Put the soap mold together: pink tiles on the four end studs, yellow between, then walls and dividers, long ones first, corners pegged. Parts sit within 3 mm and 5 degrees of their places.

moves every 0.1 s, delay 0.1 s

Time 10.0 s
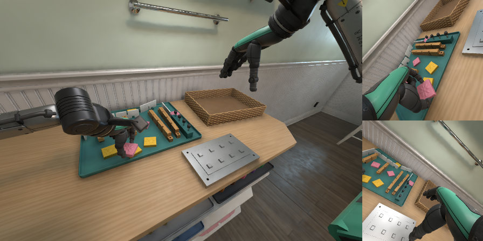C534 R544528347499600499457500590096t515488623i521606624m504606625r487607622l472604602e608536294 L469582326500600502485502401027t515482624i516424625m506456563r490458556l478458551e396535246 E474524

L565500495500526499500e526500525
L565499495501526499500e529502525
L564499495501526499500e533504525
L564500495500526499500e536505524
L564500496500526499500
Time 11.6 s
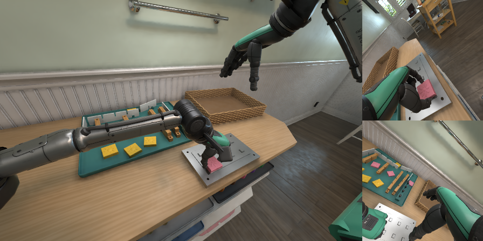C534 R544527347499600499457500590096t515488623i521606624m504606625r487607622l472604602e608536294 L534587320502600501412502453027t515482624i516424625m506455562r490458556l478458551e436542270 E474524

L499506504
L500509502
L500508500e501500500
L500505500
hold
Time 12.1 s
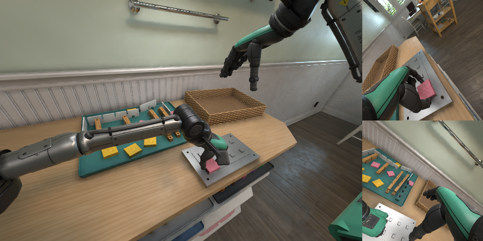C534 R544527347499600499457500590096t515488623i521606624m504606625r487607622l472604602e608536294 L534591322501600502412502452027t515482624i516424625m506455562r490458556l478458551e437543270 E474524

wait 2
Lt501486498i501513498
Lt500495500i500504500
Lt500501500i500499500
Lt500501500i500499500
Lt500502500i500498500
Lt500502500i500498500
Lt500506500i500495500m500501502r500501501l500501501
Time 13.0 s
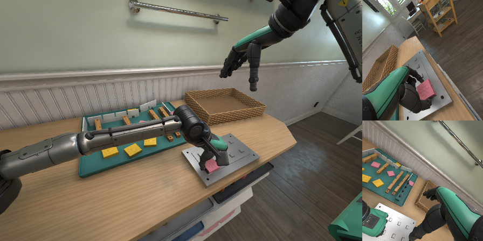C534 R544528347499600499457500590096t515488623i521606624m504606625r487607622l472604602e608536294 L534591322501600502412502452031t515485625i515422625m506455562r490458556l478458551e437543270 E474524

Lt500505500m500501506r501503503l500500503
Lt500503500r500502506l501502505
Lm500500506r500501505l501501503
L500499499m500500506l501502504
L500494499r500500502l500501504
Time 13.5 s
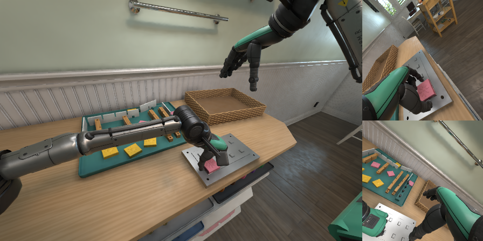C534 R544528347499600499457500590096t515488623i521606624m504606625r487607622l472604602e608536294 L534591322501600502412502452037t515489625i515417625m506456569r490460561l478460556e437543270 E474524

L498486500m500500504r500500502l501501503
L490473499500498500500r500500502l500500502
L478461497500495500500r500500502e480475495
L460455495499491500500r500500502e465469488
L444455492499487500500r500500502e455473481
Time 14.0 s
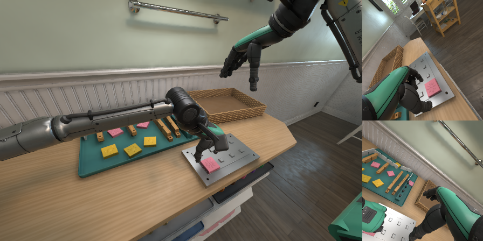C534 R544527347499600499457500590096t515488623i521606624m504606625r487607622l472604602e608536294 L527578321501600503415502447037t515489625i515417625m506456574r490460564l478461559e432537269 E474524

L435458491499485500500e449478473
L431464491499485500500
L431477491499485500500
L431491491499485500500
L431499492499485500500e460501459
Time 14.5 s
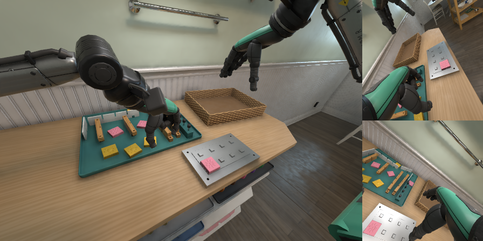C534 R544527347499600499457500590096t515488623i521606624m504606625r487607622l472604602e608536294 L491560316501600503433503426037t515489625i515417625m506456574r490460566l478461559e406527254 E474524

L431501492499485501500
L431500491499484501500
L431501491499484500500
L431501491499485500500e478504455
L430501491499485500500
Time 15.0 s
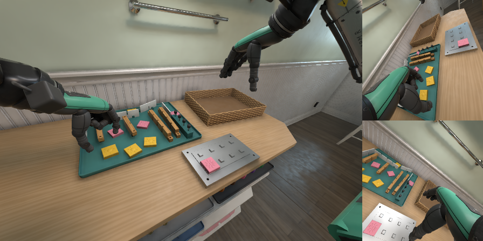C534 R544528347499600499457500590096t515488623i521606624m504606625r487607622l472604602e608536294 L454560312501600503457503410037t515489625i515417625m506456574r490460566l478461559e387530231 E474524

L431500492499485501500
L431501492499484501500
L432501491500484500500
L432500491500485500500e496502469
L432500491500485500500e498500474
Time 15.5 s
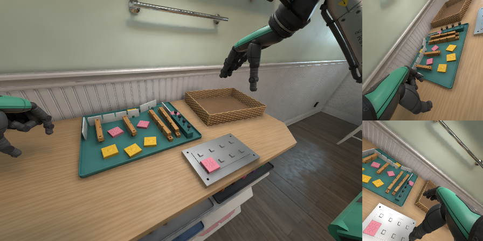C534 R544528347499600499457500590096t515488623i521606624m504606625r487607622l472604602e608536294 L416561308501600502485502401037t515489625i515417625m506456574r490460566l478461559e380533208 E474524

L432500492500485501500
L432500492500485501500
L432500491500484500500
L432500491500484500500
L433500491499485501500
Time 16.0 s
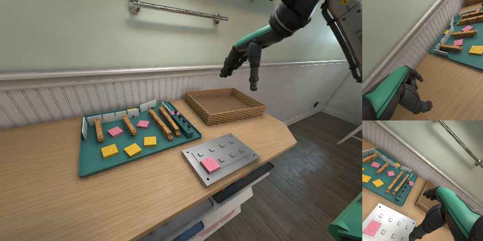C534 R544527347499600499457500590096t515488623i521606624m504606625r487607622l472604602e608536294 L379561304501600502514502401037t515489625i515417625m506456574r490460566l478461559e379535196 E474524

L438502492499486501500e500498500
L445503494500487501500e500498503
L463507496501491501500e500499500
L481511498500496501500e500502500
L493507499
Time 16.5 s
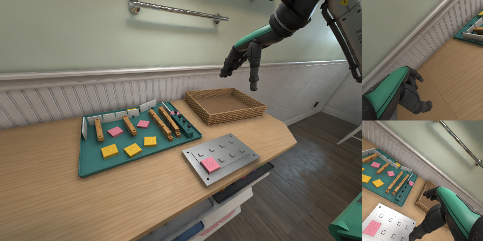C534 R544527347499600499457500590096t515488623i521606624m504606625r487607622l472604602e608536294 L351563300500600502535502406037t515489625i515417625m506456574r490460566l478461559e379534196 E474524

hold
hold
hold
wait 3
L501500501
hold
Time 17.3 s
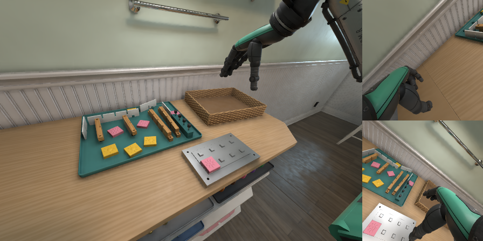C534 R544527347499600499457500590096t515488623i521606624m504606625r487607622l472604602e608536294 L350564300499600502536502407037t515489625i515417625m506456574r490460566l478461559e379535196 E474524

L500500500
hold
hold
B500497497
B500489488
L502499501500499500500 B501478476
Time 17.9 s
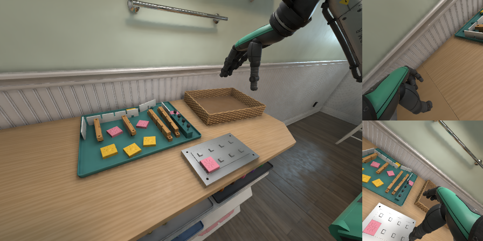C534 R544527347500600499457500590096t515488623i521606624m504606625r487607622l472604602e608536295 L350565300500600502536502407037t515489625i515417625m506456574r490460566l478461559e380535196 E474524

B501466464
B501457453
B500449445
B500444439
B499442436
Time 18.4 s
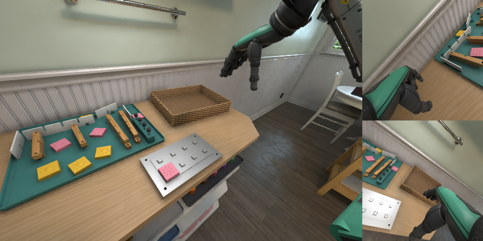C535 R544527347500600499457501590096t515488623i521606624m504606625r487607622l472604602e608536294 L350565300500600502536502407037t515489625i515417625m506456574r490460566l478461559e380535196 E474524

B499442436
B500443439
B501448444
B500456452
B500466462
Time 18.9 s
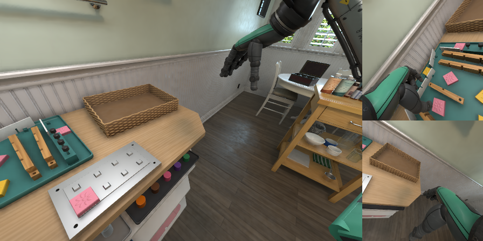C535 R544527347499600499457500590096t515488623i521606624m504606625r487607622l472604602e603536294 L350564300499600501536502407037t515489625i515417625m506456574r490460566l478461559e377535192 E474524

B501477474
B501488487
hold
hold
hold
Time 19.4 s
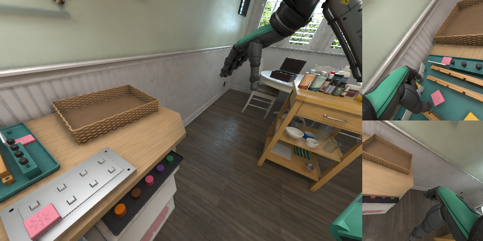C535 R544527347499600499457500590096t515488623i521606624m504606625r487607622l472604602e608536294 L350564300499600502536502407037t515489625i515417625m506456574r490460566l478461559e379535196 E474524

hold
hold
hold
hold
hold
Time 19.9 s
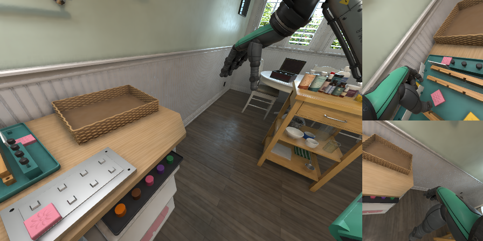C535 R544527347499600499457500590096t515488623i521606624m504606625r487607622l472604602e608536294 L350564300500600502536502407037t515489625i515417625m506456574r490460566l478461559e379535196 E474524

E511501
E537504
E571507
E603510
E623512
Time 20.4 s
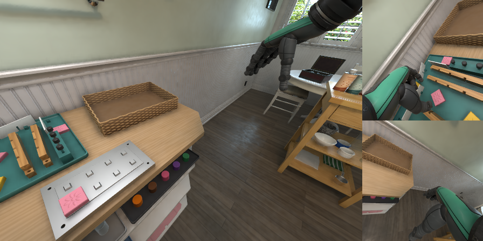C536 R565526337499600499474500597096t515488623i521606624m504606625r487607622l472604602e618535273 L366564326500600502519502402037t515489625i515417625m506456574r490460566l478461559e376534219 E485525

E628512
E616511
E588508
E553505
hold
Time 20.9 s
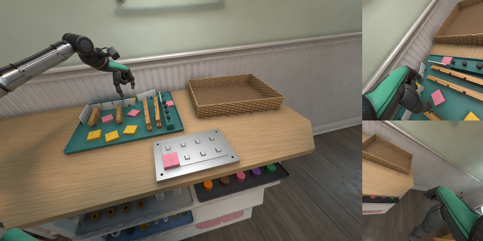C539 R616525282499600500533500595096t515488623i521606624m504606625r487607622l472604602e624534200 L445563385501600502461502408037t515489625i515417625m506456574r490460566l478461559e393533291 E520529

hold
hold
hold
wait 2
L499503500
L499509500
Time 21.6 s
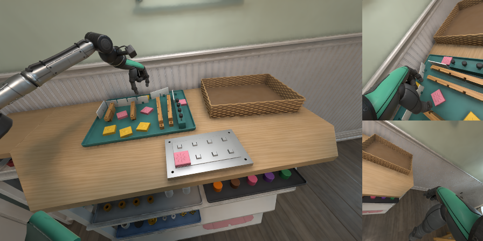C539 R619525276499600500538500593096t515488623i521606624m504606625r487607622l472604602e622534193 L454563388501600502456502410037t515489625i515417625m506456574r490460566l478461559e396533296 E523529

L498520501
L496530501
L495535501
L496534502
L498524501
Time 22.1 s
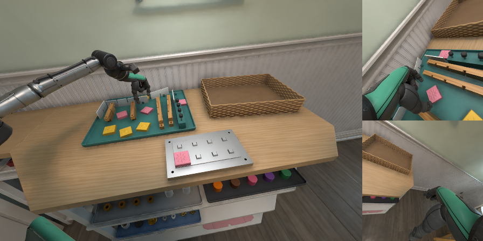C539 R619525276499600500538500593096t515488623i521606624m504606625r487607622l472604602e623534193 L452579389501600501456502410037t515489625i515417625m506456574r490460566l478461559e395537295 E523529

L499513500
L499505500
hold
hold
hold
L500501501500501501500
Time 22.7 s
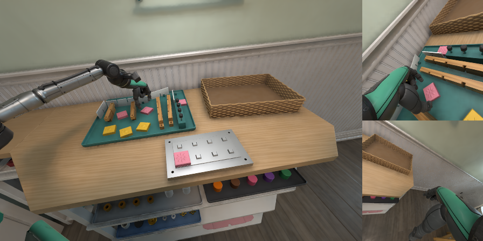C539 R619525276499600500538500593096t515488623i521606624m504606625r487607622l472604602e622534193 L451582389501600501456502410037t515489625i515417625m506456574r490460566l478461559e395538295 E523529

L500503503
L500507502
L500511501
L499514500
L500515500
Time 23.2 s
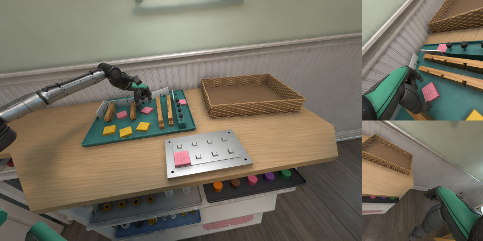C539 R619525276499600500538500593096t515488623i521606624m504606625r487607622l472604602e622534193 L451587390500600501455501411037t515489625i515417625m506456574r490460566l478461559e395539295 E523529

L500514500
L500512500
L499508500
L500505500
hold
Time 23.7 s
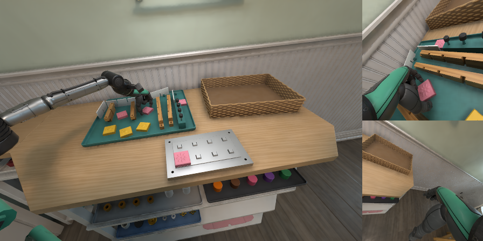C539 R619525276499600500538500593096t515488623i521606624m504606625r487607622l472604602e622534193 L451593390500600501455501411037t515489625i515417625m506456574r490460566l478461559e395540295 E523529

L500500499
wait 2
Lt500498500i500503500
Lt500496500i500505500
Lt500496500
Lt500496500i500505500
Lt500496500i500505500
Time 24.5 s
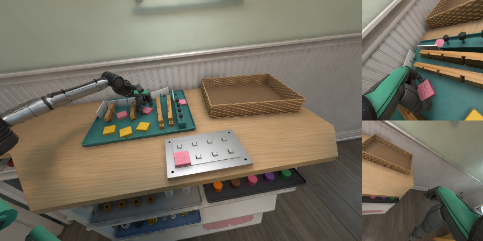C539 R619525276499600500538500593096t515488623i521606624m504606625r487607622l472604602e622534193 L451593390500600501455501411032t515486625i515421625m506456574r490460566l478461559e395540295 E523529

Lt500496500i500505500
Lt500498500i500502500
Lt501492499i501508499m500500498r500499498l501500499
Lt501485497i501515497m500500497r500500497l501500497
Lt501483497i501517497m500500497
L500499500t501482496i502519496m500500497r500500497
L500494500t501482497m500500497r500500497l501499498
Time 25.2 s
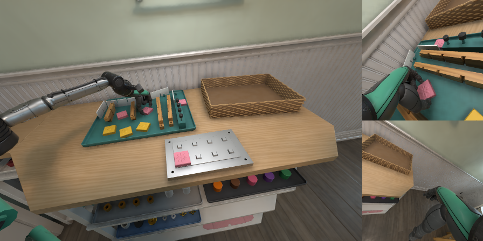C539 R619525276499600500538500593096t515488623i521606624m504606625r487607622l472604602e622534193 L451593390500600501455501411027t515483624i515425625m506456571r490460563l479461557e395540295 E523529

L500486500m500500497l501499498
L501472499m500500497r500500497l500499498
L504461497e499489499
L515459489500497500500m500500497r500499497l500500498
L528465479500494500500
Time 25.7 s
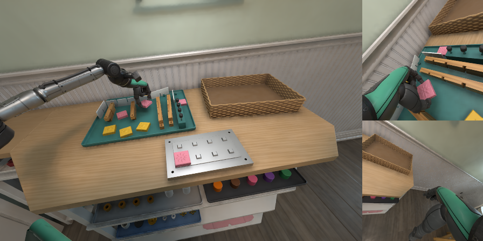C539 R619525276499600500538500593096t515488623i521606624m504606625r487607622l472604602e623534193 L453579389500600502456502410027t515483624i516425625m506456567r490460559l479460554e395537295 E523529

L543479470500491500500m500500497r500499498l500499498
L553492463500489500500
L557498460500489500500
L557500459500488500500m500499499r500499499l500499499e521495518
L557500459500488500500e528493522
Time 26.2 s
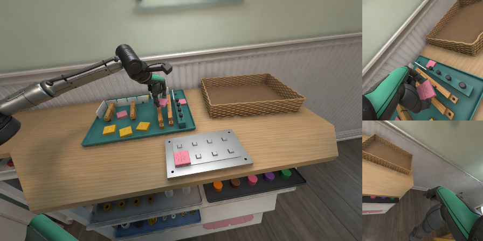C539 R619525276499600500538500593096t515488623i521606624m504606625r487607622l472604602e622534193 L478572370500600503473502404027t515483624i516425625m506456564r490459557l478459552e398535298 E523529

L557499459500488500500e536493525
L557500459499488500500r499499499e545494527
L557500459499488500500e552494526
L557503459499489500500e559495523
L557506460500489500500e564495518
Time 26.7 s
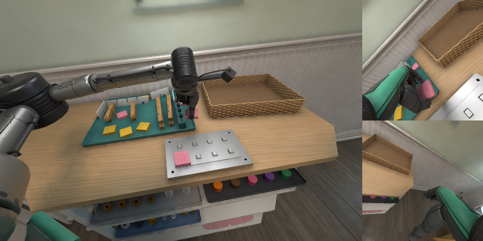C539 R619525276499600500538500593096t515488623i521606624m504606625r487607622l472604602e622534193 L509572347499600502495502400028t515483624i516425625m506455563r490458556l478458551e419532311 E523529

L553517462500489500500
L546528466500490500500
L531527477500493500500
L516518488
L506508495
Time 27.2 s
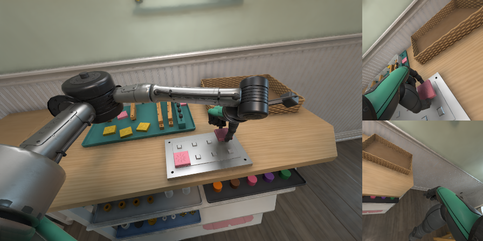C539 R619526276499600500538500593096t515488623i521606624m504606625r487607622l472604602e622534193 L532584330498600503512503401028t515483624i516425625m506455563r490458556l478458551e451536317 E523529

L501502499
hold
hold
hold
L500499500500499500500
hold
